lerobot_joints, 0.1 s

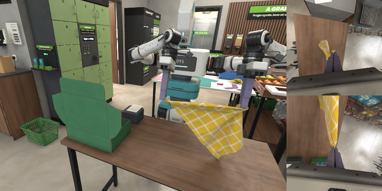R joints 100 0 -72 63 74 -102 146, 573 24 304, 31 1 -95, 95 7 31, 2. L joints 119 62 -96 99 97 -95 -38, 496 341 303, 26 1 -97, 93 25 25, 3. Torso joints 402. Base. Camera 1186 205 558, -85 -38 -36, -42 91 2
{"right_j1.pos": 99.6, "right_j2.pos": 0.0, "right_j3.pos": -71.6, "right_j4.pos": 62.8, "right_j5.pos": 74.1, "right_j6.pos": -101.9, "right_j7.pos": 145.9, "right_grip.pos": 2, "left_j1.pos": 118.6, "left_j2.pos": 61.7, "left_j3.pos": -96.5, "left_j4.pos": 99.2, "left_j5.pos": 96.9, "left_j6.pos": -94.9, "left_j7.pos": -38.0, "left_grip.pos": 2, "t1.pos": 402.0, "forward.pos": 0.0, "left.pos": 0.0, "turn_left.pos": 0.0}

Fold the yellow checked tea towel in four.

{"right_j1.pos": 97.0, "right_j2.pos": 2.2, "right_j3.pos": -71.3, "right_j4.pos": 67.7, "right_j5.pos": 74.9, "right_j6.pos": -103.1, "right_j7.pos": 148.9, "right_grip.pos": 2, "left_j1.pos": 117.2, "left_j2.pos": 63.6, "left_j3.pos": -96.9, "left_j4.pos": 103.9, "left_j5.pos": 96.8, "left_j6.pos": -94.4, "left_j7.pos": -34.2, "left_grip.pos": 5, "t1.pos": 402.0, "forward.pos": -0.2, "left.pos": 0.0, "turn_left.pos": 0.0}
